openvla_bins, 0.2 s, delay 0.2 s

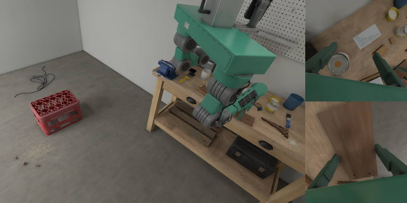R 650 96 1277, -15 73 66, -58 48 -66, 100. L 749 -347 1438, 31 69 66, 6 68 -73, 104. Base. Camera 1717, 15 -73 -67

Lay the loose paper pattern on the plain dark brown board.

129 123 123 128 128 128 216 128 128 128 128 128 128 255 128 128 128
